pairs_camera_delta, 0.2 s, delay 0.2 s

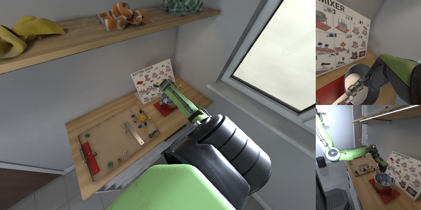R 87 -90 871, 1 57 82, 46 -73 50, 0, tips 15 36 124, 16 54 126, 7 45 63, -10 43 55. Base. Head -41 53. Camera 800, 0 -61 -80

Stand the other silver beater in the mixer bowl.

position x=+0 y=+7 z=+8 rotation rx=+0.0 ry=-0.9 rz=-1.2 thumb thumb_x=+1 thumb_y=+9 thumb_z=-3 index index_x=+1 index_y=-9 index_z=-3 middle middle_x=+0 middle_y=+0 middle_z=+0 ring ring_x=+0 ring_y=+0 ring_z=+0 | head pan=+0.1 tilt=+0.0
